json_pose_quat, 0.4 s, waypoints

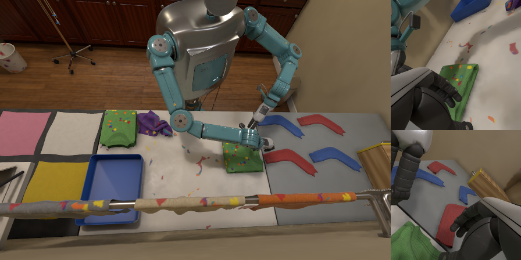R 592 27 102, 7 13 -99, 46 87 15, 39, tips 15 20 125, 21 73 125, 4 73 125. L 458 89 103, 0 0 -100, -43 90 0, 38, tips 15 -20 124, 21 -73 126, 4 -73 125. Base. Camera 641 -479 905, -34 31 -89, 53 84 9
{"right": {"position": [0.592, 0.027, 0.102], "rotation": [0.016, 0.240, 0.968, 0.071], "gripper": 0.039, "thumb": [0.015, 0.020, 0.125], "index": [0.021, 0.073, 0.125], "middle": [0.004, 0.073, 0.125]}, "left": {"position": [0.458, 0.089, 0.103], "rotation": [0.000, -0.219, 0.976, 0.001], "gripper": 0.038, "thumb": [0.015, -0.020, 0.124], "index": [0.021, -0.073, 0.126], "middle": [0.004, -0.073, 0.125]}, "base": [0.000, 0.000, 0.000]}

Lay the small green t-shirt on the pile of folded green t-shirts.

{"right": {"position": [0.606, -0.026, 0.103], "rotation": [0.010, 0.216, 0.975, 0.056], "gripper": 0.038, "thumb": [0.015, 0.020, 0.124]}, "left": {"position": [0.464, 0.034, 0.103], "rotation": [0.002, -0.432, 0.902, -0.002], "index": [0.021, -0.073, 0.125]}}
